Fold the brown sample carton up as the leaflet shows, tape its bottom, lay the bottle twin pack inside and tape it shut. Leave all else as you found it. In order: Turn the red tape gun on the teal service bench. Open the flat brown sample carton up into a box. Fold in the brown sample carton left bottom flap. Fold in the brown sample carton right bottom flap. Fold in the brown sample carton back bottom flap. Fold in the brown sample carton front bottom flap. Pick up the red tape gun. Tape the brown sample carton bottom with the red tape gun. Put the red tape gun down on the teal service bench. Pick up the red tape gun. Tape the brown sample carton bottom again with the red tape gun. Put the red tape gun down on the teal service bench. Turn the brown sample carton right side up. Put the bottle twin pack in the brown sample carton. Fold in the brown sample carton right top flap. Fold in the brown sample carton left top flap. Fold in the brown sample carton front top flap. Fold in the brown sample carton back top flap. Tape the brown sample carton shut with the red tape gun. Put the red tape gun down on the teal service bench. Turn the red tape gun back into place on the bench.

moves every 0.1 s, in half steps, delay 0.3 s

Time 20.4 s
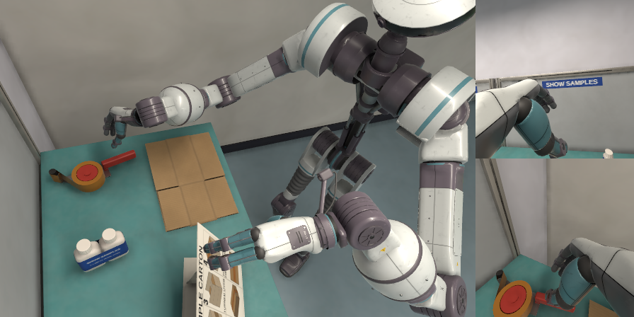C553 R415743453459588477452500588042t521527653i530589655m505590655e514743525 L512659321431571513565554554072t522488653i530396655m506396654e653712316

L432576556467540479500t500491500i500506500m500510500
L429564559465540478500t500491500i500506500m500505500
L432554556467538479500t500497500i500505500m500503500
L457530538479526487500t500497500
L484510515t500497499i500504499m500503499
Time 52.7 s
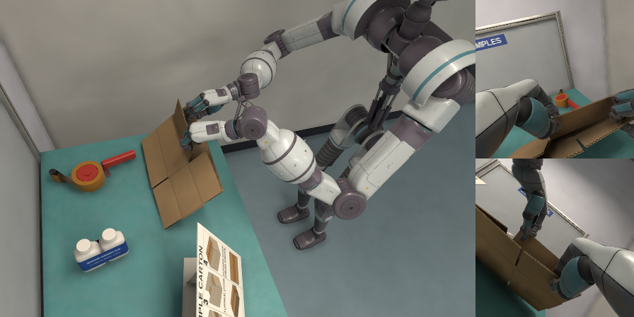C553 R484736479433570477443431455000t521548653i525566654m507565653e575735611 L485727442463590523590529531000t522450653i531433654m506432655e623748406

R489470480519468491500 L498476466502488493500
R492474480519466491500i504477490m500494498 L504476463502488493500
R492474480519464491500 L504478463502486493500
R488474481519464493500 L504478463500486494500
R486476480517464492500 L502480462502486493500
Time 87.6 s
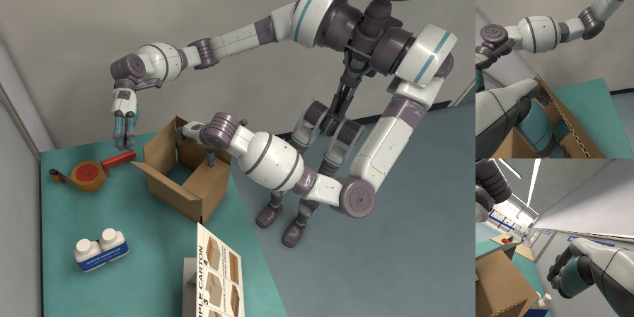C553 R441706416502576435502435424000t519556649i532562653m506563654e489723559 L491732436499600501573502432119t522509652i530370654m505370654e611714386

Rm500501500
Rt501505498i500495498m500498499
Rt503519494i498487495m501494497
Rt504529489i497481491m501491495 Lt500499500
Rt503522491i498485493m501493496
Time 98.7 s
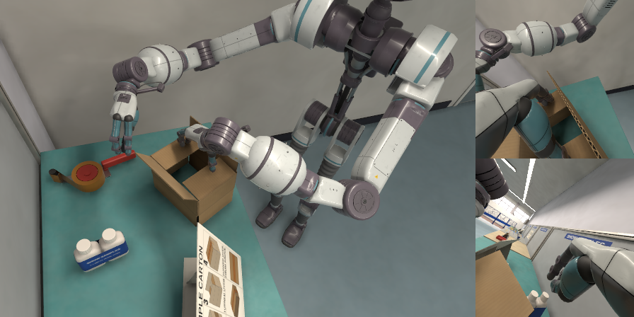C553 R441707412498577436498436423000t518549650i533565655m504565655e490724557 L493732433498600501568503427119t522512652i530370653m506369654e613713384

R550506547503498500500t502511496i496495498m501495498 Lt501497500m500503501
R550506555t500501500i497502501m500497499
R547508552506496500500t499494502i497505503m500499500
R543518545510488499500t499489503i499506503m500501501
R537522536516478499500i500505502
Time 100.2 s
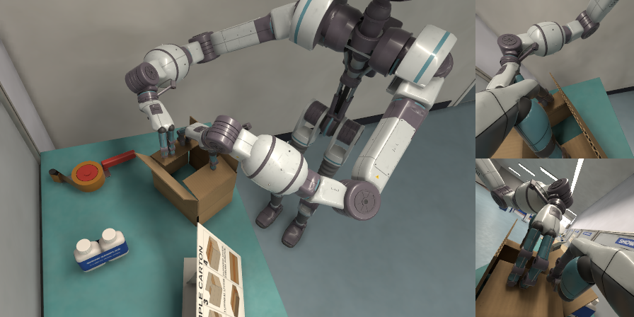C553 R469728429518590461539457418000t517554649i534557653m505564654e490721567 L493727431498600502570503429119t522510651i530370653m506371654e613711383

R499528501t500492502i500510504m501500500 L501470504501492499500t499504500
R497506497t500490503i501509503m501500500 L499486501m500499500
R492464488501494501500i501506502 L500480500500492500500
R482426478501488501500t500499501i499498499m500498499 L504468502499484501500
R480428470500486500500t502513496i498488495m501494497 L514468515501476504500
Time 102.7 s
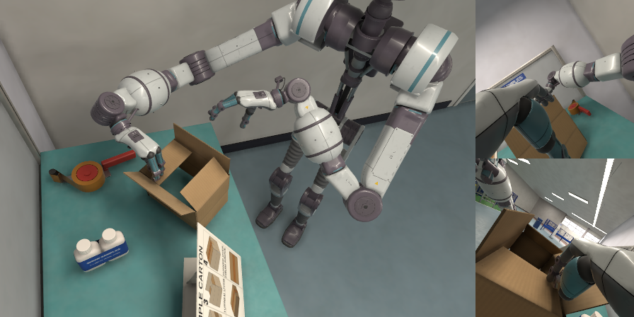C553 R462735412530590469566457438000t520561645i534558653m505563653e485720530 L517717463445582485579557523119t522514652i530370653m506370655e636745402

R501524499 L496500498
Rt500500501i499497499m501499501
Rt502512497i497487496m501495499
Rt504523492i496482492m501491497 L494498497
Rt504522491i495484492m501490496 L493498496
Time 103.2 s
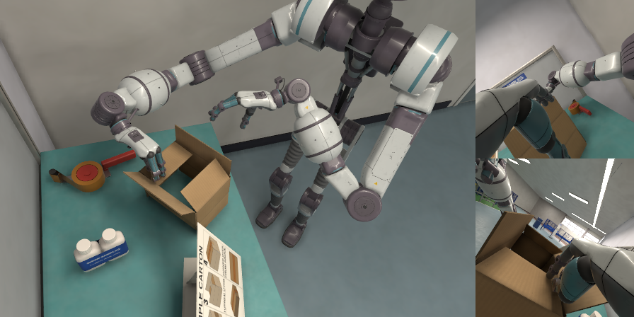C553 R461735412530590468566457438000t517553647i536566656m504564653e485720531 L517717463445582484579557523119t522514652i530370653m506370655e636746402

Rt504518493i495490495
Ri496492496
Ri495492496m503492497
Rt504511495m503491497
Ri495491495 L496500498
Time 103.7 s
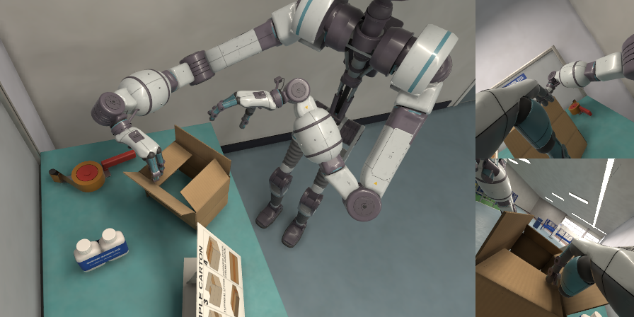C553 R462735411530590468566457438000t520566645i535555651m503563653e485720530 L517717462445582484579557523119t522514652i530370653m506370655e636745402

Rt503510496i495492495m502491497
Rt501503499i495496497m502494498
Rt500497502i496500499m502496499
Rt499490504i498503501m501498500
Rt498483506i500505503m500500501
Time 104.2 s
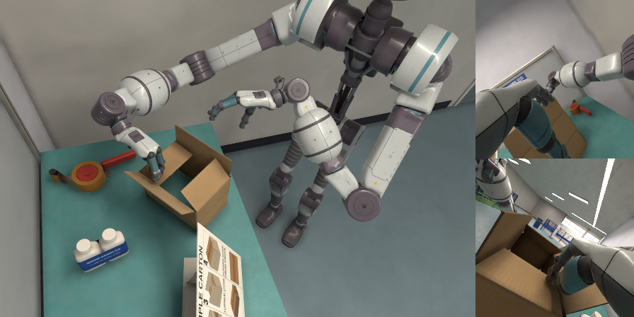C553 R462735411530590469566457438000t521568645i535556651m505563653e485720530 L517717462445582484579557523119t522514652i530370653m506370655e636745402

Rm500499501
Rt498484505i501504502
Rt497484505i502504502
Rt497484505m500500502
Rt496484504i502505502
hold
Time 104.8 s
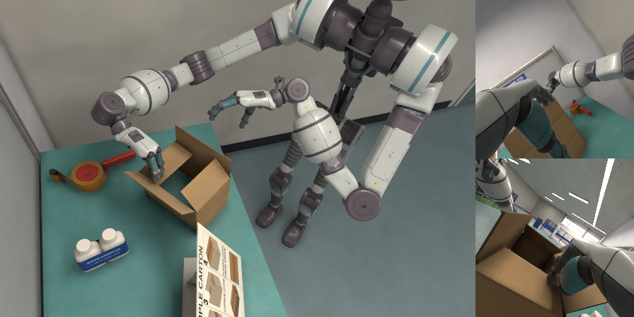C553 R461735412530590469566457438000t520566645i533559654m504564653e485720531 L517717462445582484579557522119t522514652i530370653m506370655e636745402

R500514500t495485504i503506502m500501502 L498498480500508500500
R499488501 L497490439500526500500e564448414
R494458506 L501480400500544500500e604404365
R488428517 L504472380501552501500e624370352
R485424531501502499500 L510472386503552500500e622356370
R483438541500506497500 L508474401503548500500
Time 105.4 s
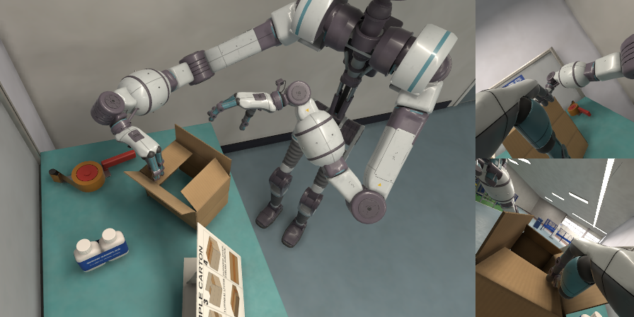C553 R462734412530590470566457438000t520563645i534559654m504563654e484720530 L516717458444582488581557516119t522514652i530370653m506370655e640742396

R480452543496510496500 L505476415506542500500
R479476539496512496500 L499486426506534500500
R482492531494514494500 L496490440504524502500
R485504525494516494500i502507501 L496496455503518500500
R487506524494516494500 L495500463503516500500
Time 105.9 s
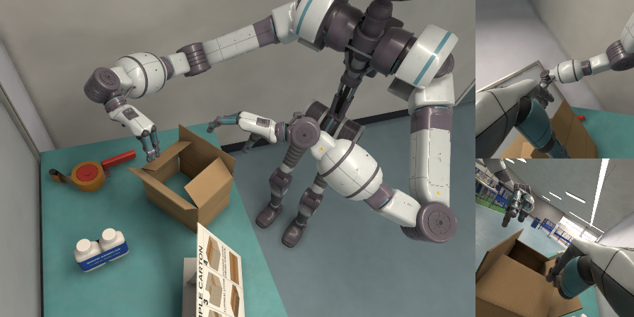C553 R458717419530590468563456435000t520563645i534559654m504562654e481714537 L518710433444582511580557481119t522514652i530370653m506370655e665707365

R487504527493516496500t496487504 L494498464503516500500
R487506527493516496500 L495500466503516500500
R485510528493516496500 L490504460503514500500e496458490
R484516532493516493500 L479512454501512501500e490524504
R484522535493518493500m499503502 L472520453503514503500e483574517
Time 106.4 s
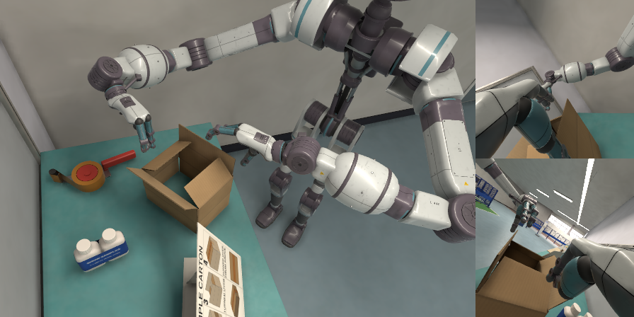C553 R454715426528587460551451430000t520562645i534559654m504562654e483716548 L517708422446581522575558469119t522514652i530370653m506370655e670684357

R484524535493518496500 L466522450504514504500e475588523
R486542538494514497500 L456526439504516507500e460596533
R489570541497508497500 L447536429505520509500e441600540
R492564530 L458530447504516507500
R494530511 L479516475503506503500
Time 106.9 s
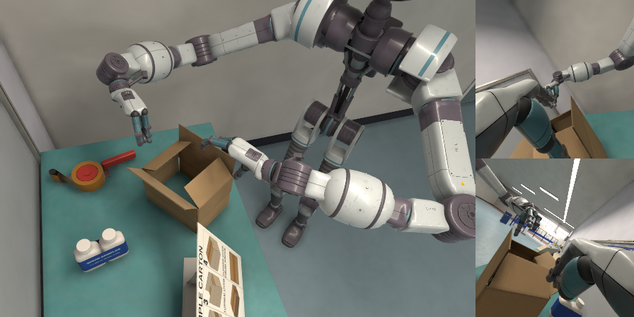C553 R450718434525583450538444426000t519561645i534558654m504561654e488721561 L511710410447580530569560461119t522514652i530370653m506370655e667689358

hold
hold
hold
hold
R497504500
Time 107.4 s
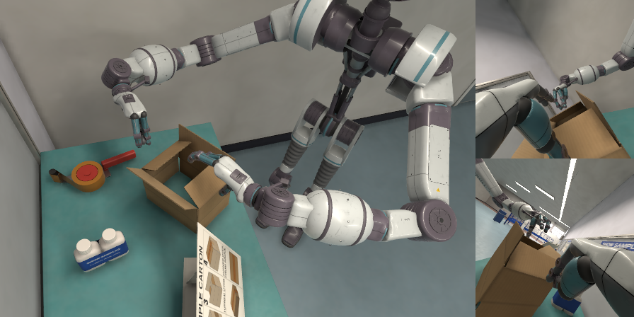C553 R447728439524582448535442426000t519561645i534558654m504561654e492724567 L503715400447576537563564456119t522514652i530370653m506370655e658703364

R499504501 L499506501
hold
hold
hold
hold
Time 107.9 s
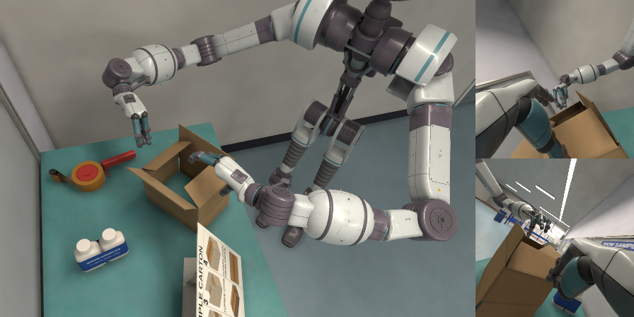C553 R448729439524582448535443426000t519561645i534558654m504561654e492724567 L503716400447577537563564456119t522514652i530370653m506370655e658703364

Rt496488504
Rm500504502
hold
hold
hold
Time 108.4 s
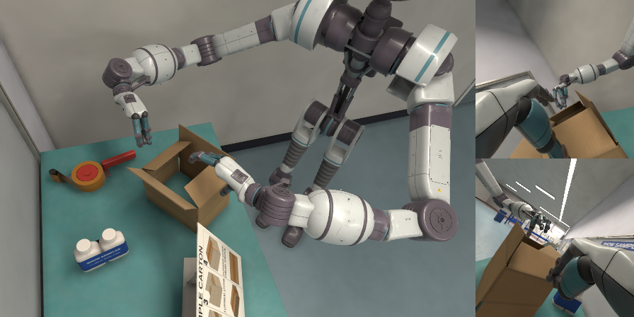C553 R448729440524582448535443426000t519561645i534558654m504561654e492724567 L504716400447577537563564456119t522514652i530370653m506370655e659703364

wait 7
R514524498m499504502 L501524504
R526548495500502500500e518518513 L503548509
R531558492 L503558511500502500500
R527540491 L497540511
R526528489 L488526511
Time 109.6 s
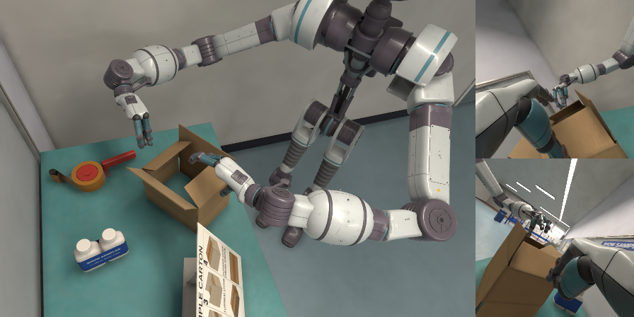C553 R450732439524582448535443426000t519561645i534558654m504561654e493725567 L504719401448577537563564456119t522514652i530370653m506370655e659704364

R521520491 L483520514
R514508509500506500500 L483510517500504500500e479502504
R508502528500510500500 L485502519500510500500
R505500543500512500500 L487498521500512500500
R503500544500512500500 L487500524500514500500
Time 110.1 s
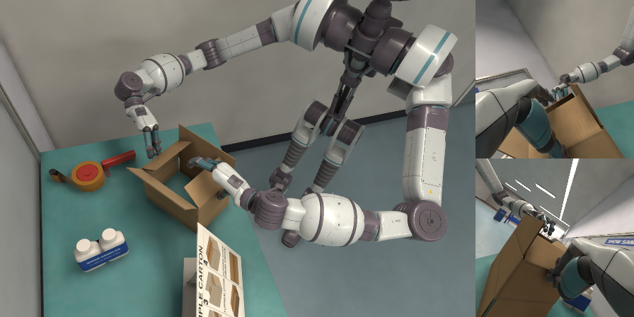C553 R456740437524582448534443425000t519561645i534558654m504561654e497730569 L502727404448576538562564455119t522514652i530370653m506370655e657711367

R503500541500512500500 L487500521500514500500
R505500540499512499500 L485500519500512500500
R505502540499514499500e527494554 L485500522500512500500
R505500543500514500500e527492554 L487500521500512500500
R505500543500512500500e528494550 L485500522500514500500
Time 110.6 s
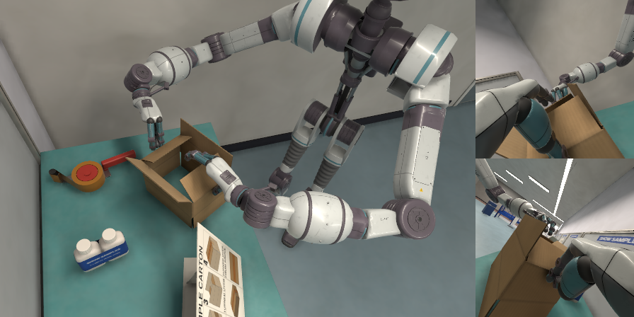C553 R457740447518582446526443422000t519561645i534558654m504561654e503730581 L498727410452577543557564449119t521515652i530370653m506370655e649711369

R505500540500512500500 L487500518500512500500
R498490530 L496488507500508500500
R491476522 L506476492
R490454512 L512454486e508472482
R493444507 L509444489e506466480
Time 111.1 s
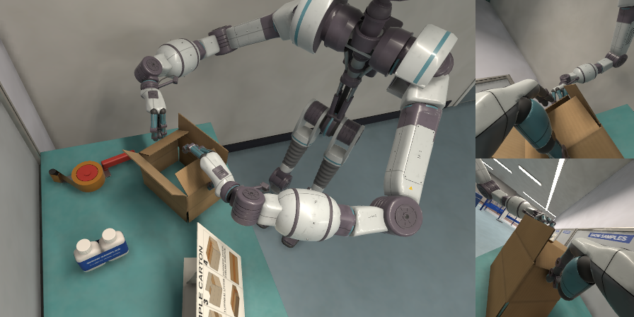C553 R458740457511582444516443420000t519561645i534558654m504561654e510728594 L495727415457576548551564443119t521514652i530370653m506370655e641712372

R496458504 L506458494
R499484501t496488504
L499502501
L497500500
hold
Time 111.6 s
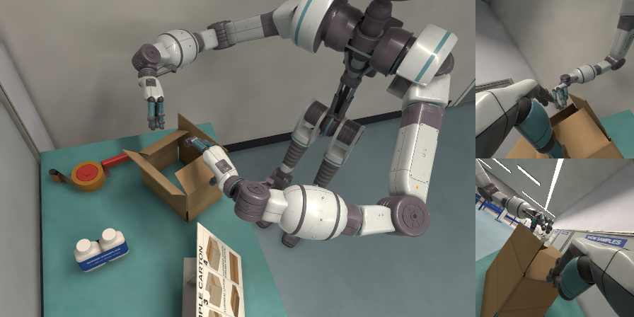C553 R456730460511582444516443420000t519561645i534558654m504561654e508724597 L497717413457577548550564442119t521514652i530370653m506370655e642706368

hold
L503500500
R501498501 L503498500
hold
hold
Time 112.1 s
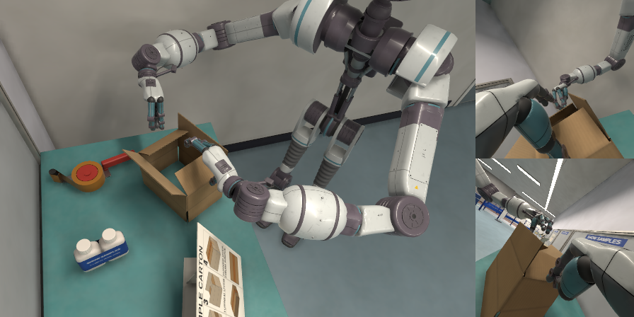C553 R456730460511582444516443420000t519561645i534558654m504561654e508724597 L497717413457577548550564442119t521514652i530370653m506370655e642707368

hold
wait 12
R488486476500492500500 L497492511497492497500
R477474453500486500500 L492484524493484493500
R475468439500482500500 L488482531492482491500
R485478440500484500500 L484486535490486490500
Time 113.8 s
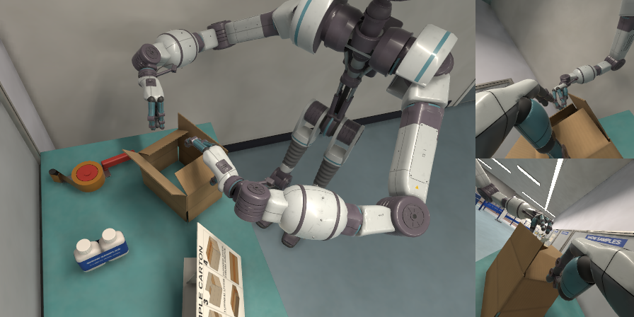C553 R456730460511582444517443420000t519561645i534558654m504561654e508724597 L497717413457577548551564443119t521514652i530370653m506370655e642706368

R504486444 L478492549489492488500e472436482
R524494447500498500500 L472494560485496487500e451426486
R531506460 L473510562482500481500e439424494
R526514472 L477526552478504477500e434426500
R519514482 L481532538477508475500e432428507
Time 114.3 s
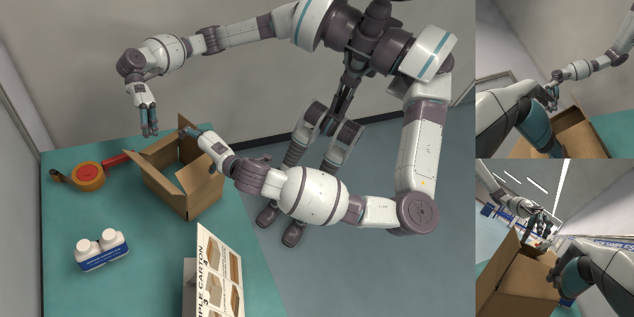C553 R454724445518582446526443422000t519561645i534558654m504561654e496721582 L493714423460584536563554444119t521514652i530370653m506370655e640695364

R513514488 L484534526475510474500
R509510492 L487534521474510475500
R507508493 L490534518474510475500
R503500494 L493534515477510478500
R497484494 L495530513479508481500
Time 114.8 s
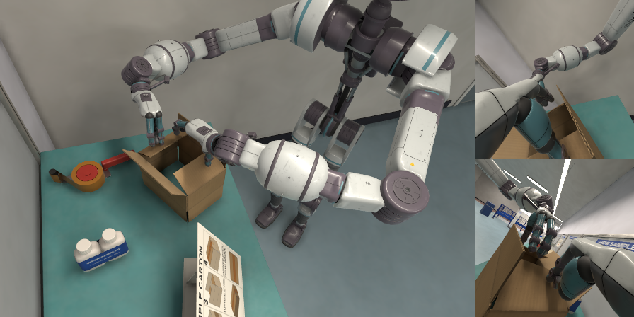C553 R459727439518582446526443422000t519561645i534558654m504561654e496724579 L489722433481596520568528432119t521514652i530370653m506370655e623677365

R485450493 L498524507485506487500
R472418488e462460481 L501518504492506494500
R464408482501498501500e453452468 L503516503497508497500
R458420473504494502500m499505502e453460445 L504516502499510499500
R450448462506488503500e463488406 L504512502500514500500
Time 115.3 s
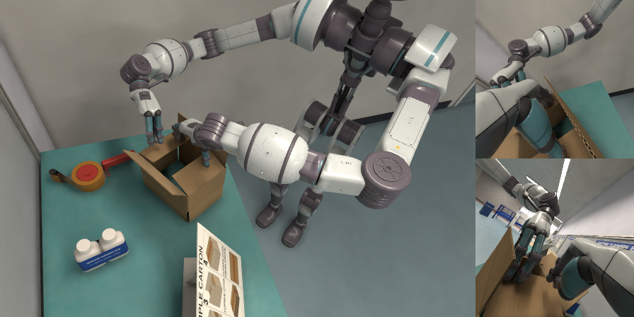C553 R457721437518582446526443422000t519561645i534558654m504561654e495723577 L488729435498600503565504424119t521514652i530370653m506369654e609667370

R445472450510484504500e471508368 L504506502501518501500m501501500
R442490442511482506500m499504502e476508347 L504506502503520500500
R439494436514480506500e470478352 L506506500501520499500m501502500
R439498433513476507500 L503506500500516500500
R447514432514472509500 L501512501
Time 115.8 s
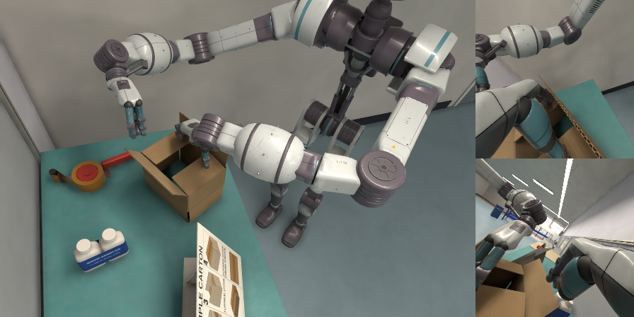C553 R445707429521585452534448422000t519561645i534558654m504562654e485717558 L489731436498600502556503417119t523514652i530370653m505369654e607669372

R460522441511472509500 L500514500
R478516465 Lt497499500m500502501
R492506488503496503500i502508502 L500508500i501501500
L501506501t496500499
Ri502508502
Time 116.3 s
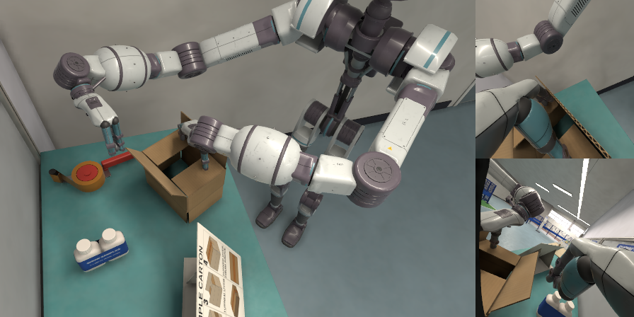C553 R432709414526590465554456428000t519561645i534558654m504562654e478705522 L490732436499600502549502413119t524514652i529370653m506369654e605671373

Lt496499500
Li501498500
Lt497497500
R497502500 Lt497497500i501499499
Lt497497500m501502501
